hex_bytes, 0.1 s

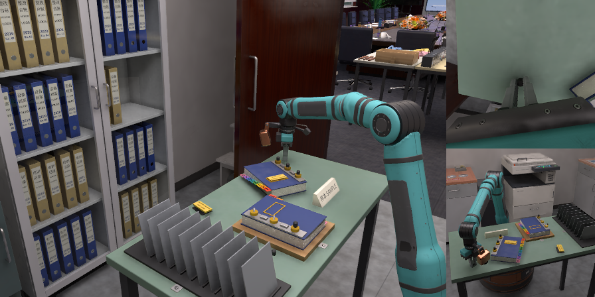R 275 680 1561, 0 100 0, -13 0 -99, 13. Base. Camera 695, 0 38 93, 100 0 0

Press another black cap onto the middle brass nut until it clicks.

7FC7FF7EB800800800FFF800800800
